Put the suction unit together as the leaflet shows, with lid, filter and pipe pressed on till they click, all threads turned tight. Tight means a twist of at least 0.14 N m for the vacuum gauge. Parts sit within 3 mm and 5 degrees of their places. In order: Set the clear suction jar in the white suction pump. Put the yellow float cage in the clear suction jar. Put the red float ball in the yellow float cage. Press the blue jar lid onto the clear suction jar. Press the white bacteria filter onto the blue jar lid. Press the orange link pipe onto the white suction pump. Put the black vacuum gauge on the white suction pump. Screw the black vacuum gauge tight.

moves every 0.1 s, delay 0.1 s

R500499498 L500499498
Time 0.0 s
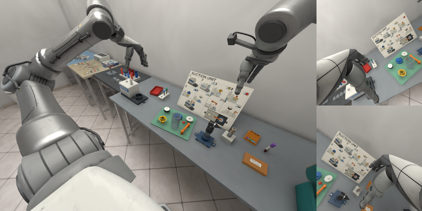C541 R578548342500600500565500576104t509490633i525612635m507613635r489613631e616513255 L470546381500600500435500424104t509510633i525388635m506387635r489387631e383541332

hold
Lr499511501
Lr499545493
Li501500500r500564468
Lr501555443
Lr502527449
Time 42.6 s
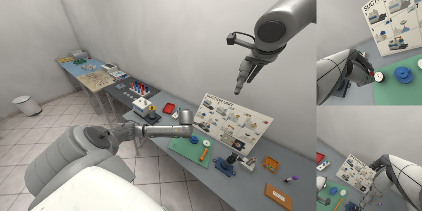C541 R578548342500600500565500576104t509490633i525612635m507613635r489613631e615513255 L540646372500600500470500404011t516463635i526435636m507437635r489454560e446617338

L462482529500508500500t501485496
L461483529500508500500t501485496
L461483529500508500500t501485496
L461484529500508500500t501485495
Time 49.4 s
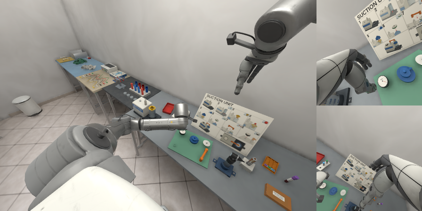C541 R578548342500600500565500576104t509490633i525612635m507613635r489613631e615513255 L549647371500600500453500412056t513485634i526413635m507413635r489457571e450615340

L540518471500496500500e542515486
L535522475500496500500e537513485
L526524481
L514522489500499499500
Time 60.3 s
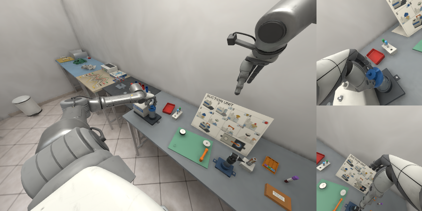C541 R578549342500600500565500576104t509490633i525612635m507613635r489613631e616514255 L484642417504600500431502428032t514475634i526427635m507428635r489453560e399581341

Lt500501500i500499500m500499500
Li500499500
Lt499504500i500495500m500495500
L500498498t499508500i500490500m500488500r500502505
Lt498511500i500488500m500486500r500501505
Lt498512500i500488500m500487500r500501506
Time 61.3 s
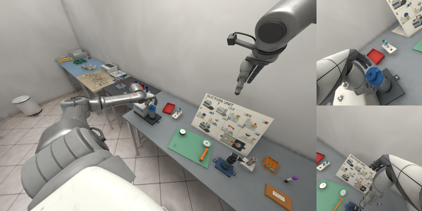C541 R578549342500600500565500576104t509490633i525612635m507613635r489613631e616514255 L484642417504600500431502428066t512490634i526408635m507408635r489456570e399580340

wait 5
L500497498
L500491498
L500480498
L509475493500502500500
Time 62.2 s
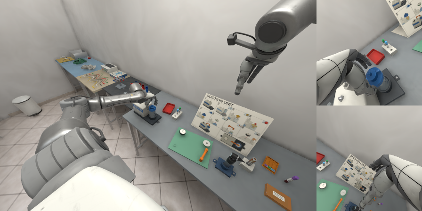C541 R578549342500600500565500576104t509490633i525612635m507613635r489613631e616514255 L484639417504600499431502428066t512491633i526408635m507408635r489457571e398578341

L524477483500506500500
L536485475500509500500
L542494471500510501500
L544501469500510501500
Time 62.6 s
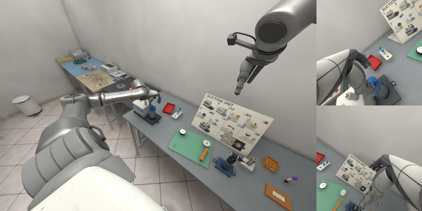C541 R578549342500600500565500576104t509490633i525612635m507613635r489613631e616514255 L496632410504600499424502435066t512491633i526408635m507408635r489457571e402578344

L544504469500509500500
L544506469500509500500
L543507469500510500500
L543507470500510500500
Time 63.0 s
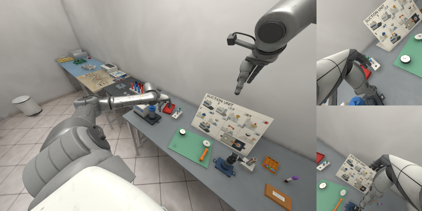C541 R578549342500600500565500576104t509490633i525612635m507613635r489613631e616513255 L515634396502600499415502447066t512491633i526408635m507408635r489457571e413587347

L544508470501510500500
L545510470501510500500
L544511470500510500500
L543511471500509500500
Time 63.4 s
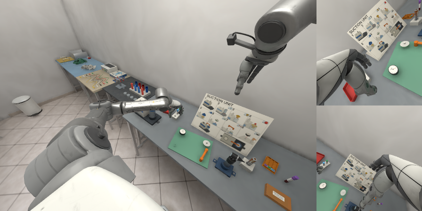C541 R578549342500600500565500576104t509490633i525612635m507613635r489613631e615513255 L535639384502600500408501460066t512491633i526408635m507408635r489457571e427595350

L543512471500509500500
L543512471500510500500
L543512471501510500500
L543512471501509500500
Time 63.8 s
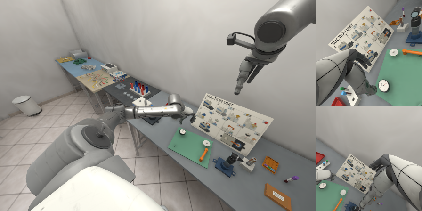C541 R578549342500600500565500576104t509490633i525612635m507613635r489613631e615513255 L554644371501600499403501474066t512491633i526408635m507408635r489457571e444602350

L543512470500509500500
L542514470500510500500
L542515471500510500500
L539517473501509499500
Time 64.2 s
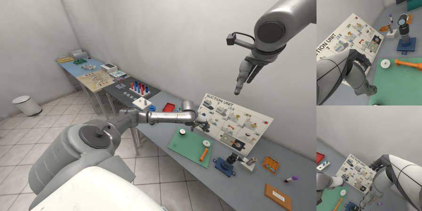C541 R578549342500600500565500576104t509490633i525612635m507613635r489613631e615513255 L572651359500600499401500489066t512491633i526408635m507408635r489457571e462606348

L535520475501508499500
L525522481500506500500
L513520490
L503515496500501499500
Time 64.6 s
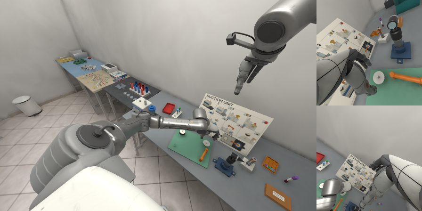C541 R578549342500600500565500576104t509490633i525612635m507613635r489613631e615513255 L586660350499600500400499500066t512491633i526408635m507408635r489457571e473609344

L500508498
L499503499
hold
hold
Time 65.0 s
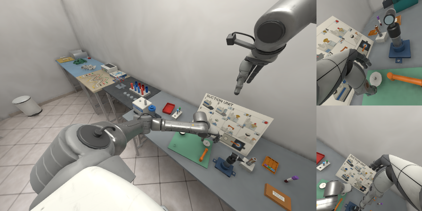C541 R578549342500600500565500576104t509490633i525612635m507613635r489613631e615513255 L586664349500600500400500500066t512491633i526408635m507408635r489457571e474610342

hold
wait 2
L499499500
hold
hold
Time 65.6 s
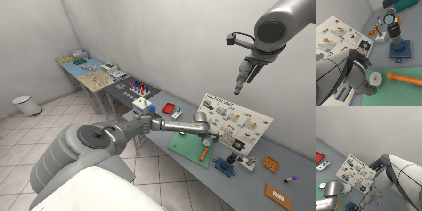C541 R578549342500600500565500576104t509490633i525612635m507613635r489613631e615513255 L586664350500600500400500500066t512491633i526408635m507408635r489457571e473610343

L499499499
hold
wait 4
L500508499t501495500i500504500m500503500
L501517499t501494500i500505500m500505500
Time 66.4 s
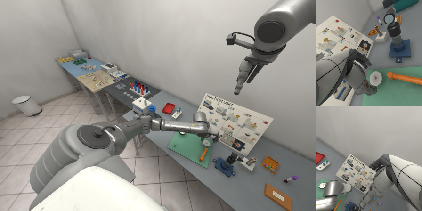C541 R578549342500600500565500576104t509490633i525612635m507613635r489613631e615513255 L586666350500600500400500500065t512490634i526409635m507409635r489457571e473611342

L500518498i500505500
L500513498t501495500i500505500m500505500
L499507498i500505500m500505500
L499502499t501496500i500505500
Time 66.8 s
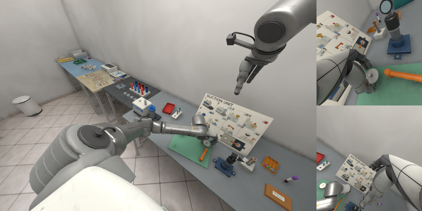C541 R578549342500600500565500576104t509490633i525612635m507613635r489613631e615513255 L586672350500600500400500500052t513483633i526416635m507415635r489457571e474613340

Li500505500m500504500
Lt500497501i500505500m500504501
Lt500497501i500505500m500504501
Lt500501500i499500500m500505500
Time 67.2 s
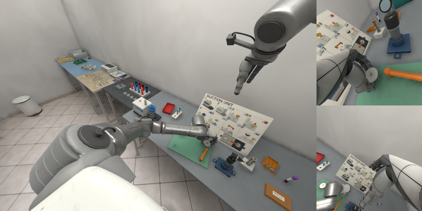C541 R578549342500600500565500576104t509490633i525612635m507613635r489613631e615513255 L586672350500600500400500500045t513482634i526420636m507420636r489457571e474613340

Lm500506500
Lt500497499i500502499m500501499
Lt501485498i500507499m500504498r500500499
Lt502474495i499512498m500509497r500500497
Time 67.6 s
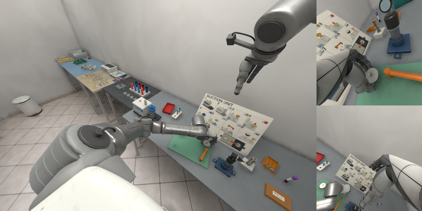C541 R578549342500600500565500576104t509490633i525612635m507613635r489613631e615513255 L586672350500600500400500500044t513482634i526421635m507422635r489457571e474613340

L499497498t503464490i498517496m500516494
L499487499t506452481i497526492m499523490r500500497
L497476501t506451480i497527491m499524490r500500497
L485469509500501501500t506451479i497528491m499524490r500500497
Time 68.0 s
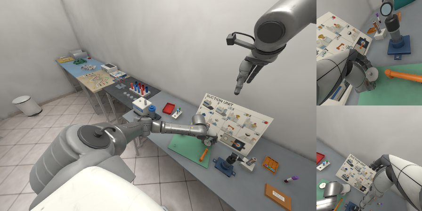C541 R578549342500600500565500576104t509490633i525612635m507613635r489613631e615513255 L585667350500600500400500500040t514478634i526421635m506423635r489457567e473611342

L472466517500502500500t506451479r500499497
L463469523500503500500t506451479i496528491r500499497
L458474526t506451479r500499497
L457477526499502501500t506451479r500499497
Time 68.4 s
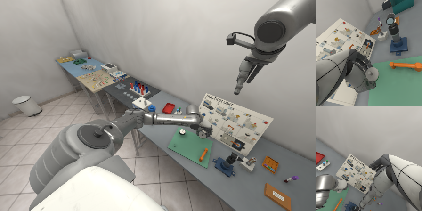C541 R578549342500600500565500576104t509490633i525612635m507613635r489613631e615513255 L571654360500600500400500503040t514478634i526421635m507423635r489456563e459603350

L457478526499503500500t506451479e464473516
L457479527500503500500t506451479r500499498
L457480527500502501500t506451479m499524491r500498499
L457480527499502501500t506451479
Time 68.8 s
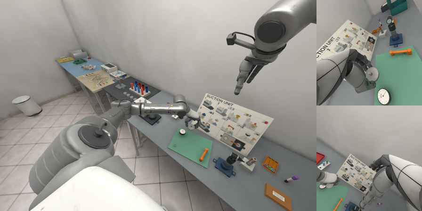C541 R578549342500600500565500576104t509490633i525612635m507613635r489613631e615513255 L552645372500600500400500507040t514478634i526421635m506423635r489454561e442592355

L457479527499503500500t506451479
L457478527500503500500t506451479i497529491
L458478527500502501500t506451479
L459478527500502501500t506451479
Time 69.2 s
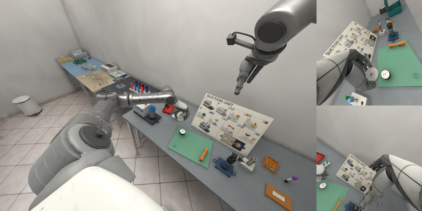C541 R578548342500600500565500576104t509490633i525612635m507613635r489613631e615513255 L534636384500600500401500511040t514478634i526421635m506423635r489453560e427580356

L459478527499502500500t506451479
L458479527499502501500t506451479
L457481527500503501500t506451479
L457483527t505451479
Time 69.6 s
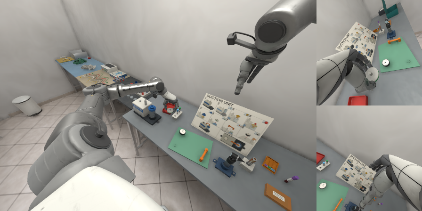C541 R578549342500600500565500576104t509490633i525612635m507613635r489613631e615513255 L515628397500600500401500515040t514478634i527421635m506424635r489453560e417570355

L456485528500502500500t505451479
L456487528500503501500t505451479
L457490528500503501500t505451479
L459497526t505451479
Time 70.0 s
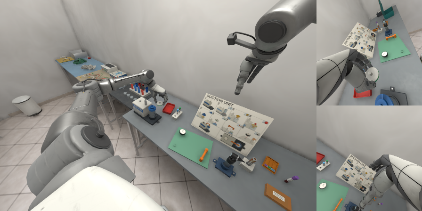C541 R578548342500600500565500576104t509490633i525612635m507613635r489613631e616513255 L496622410501600500402501519040t514478634i527421635m506424635r489453560e412565354

L464505522500501501500t505451479
L477512513500501501500t505451479
L490515505t505451479m500523491e508508503
L498511500t505451479e507505503
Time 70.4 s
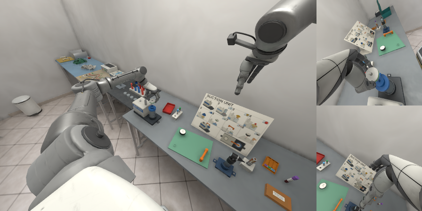C541 R578548342500600500565500576104t509490633i525612635m507613635r489613631e616513255 L485627417501600499402501520040t514478634i527421635m506424635r489453560e413567354

L500504498t505451479
L500501497t505451479
Lt505451479
Lt505451479
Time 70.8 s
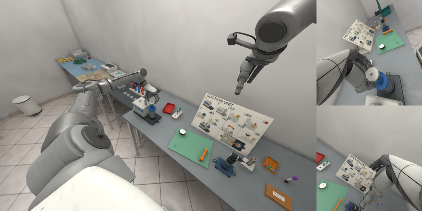C541 R578549342500600500565500576104t509490633i525612635m507613635r489613631e616513255 L485629417500600500402500520040t514478634i527421635m507423635r489453560e413567354

Lt505451479
Lt505451479
Lt505451479
L501498498t505451479
L501498497t505451479
Lt505451479
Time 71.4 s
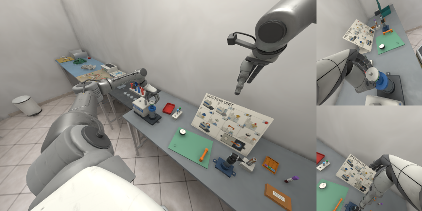C541 R578549342500600500565500576104t509490633i525612635m507613635r489613631e616513255 L485629417500600500402500520040t514478634i527421635m507423635r489453560e413567354

Lt505451479
Lt505451479
Lt505451479
Lt505451479i495529490
Lt505451479
Lt505451479
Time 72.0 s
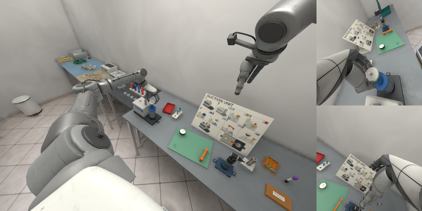C541 R578549342500600500565500576104t509490633i525612635m507613635r489613631e616513255 L485629417500600500402500520040t514478634i525421635m506423635r489453560e413567354

Lt505451479
Lt505451479
L500499499499500500500t505451479
L499501501497500501500t505451479
L498504501497500501500t505451479
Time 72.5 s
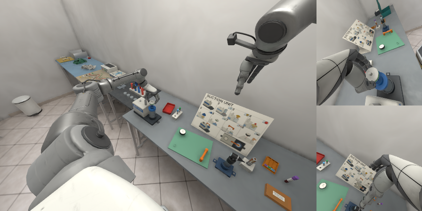C541 R578548342500600500565500576104t509490633i525612635m507613635r489613631e616513255 L485629417499600497402500520040t514478634i524421635m506423635r489453560e414568354

L499510499t505451479
L500511498t505451479
L500509498t505451479
L500506498t505451479
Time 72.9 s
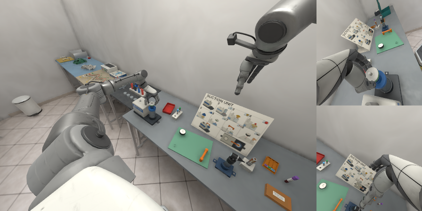C541 R578549342500600500565500576104t509490633i525612635m507613635r489613631e616513255 L485634418499600496402500520040t514478634i524421635m506423635r489453560e416570354

L500506498t504451479
L500506498t504451479
L500508498t504451479
L500510498t504451479
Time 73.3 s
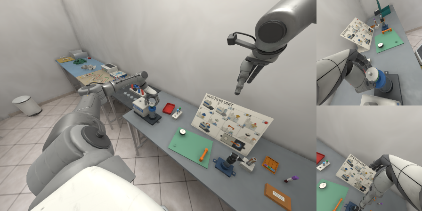C541 R578548342500600500565500576104t509490633i525612635m507613635r489613631e616514256 L485635418499600497402500520040t514479634i524421635m506424635r489453560e416571355

L499512498t504451479
L499515499t506450479i498527492m500523490
L499517498t506450479
L499517498t506450479
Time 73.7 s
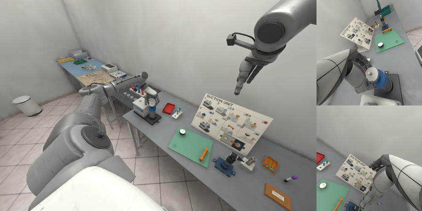C541 R578549343500600500565500576104t509490633i525612635m507613635r489613631e615514257 L485636419500600497402500520040t514479634i525422635m507424634r489453560e417572356

Lt506450479
L499512498t506450478
L498502498t506450478
L498497498499501501500t506450478
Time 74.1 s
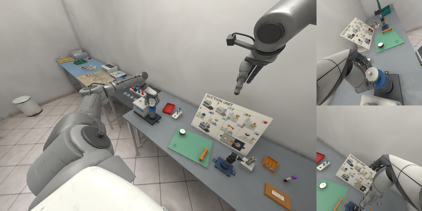C541 R578549343500600500565500576104t509490633i525612635m507613635r489613631e615514256 L485636419499600496402500520040t514479634i526422635m507424634r489453560e417572356

L499497498t506450479
Lt506450479
Lt506450479
Lt506450479
